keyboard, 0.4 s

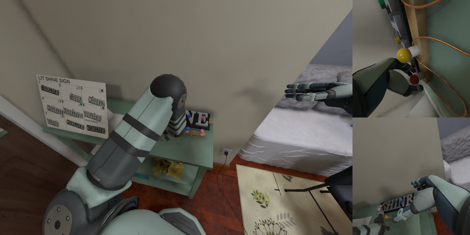R 304 172 252, -86 31 42, 50 26 83, 81, tips 13 -10 103, 18 89 104, 3 90 105, -11 90 102. L -168 520 463, -83 54 16, -20 0 -98, 35, tips 13 -15 105, 20 -63 105, 5 -63 105, -8 -34 55. Base. Camera 557, 0 72 69, 100 0 0

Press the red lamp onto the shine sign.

L> d6 r18 s2 x1
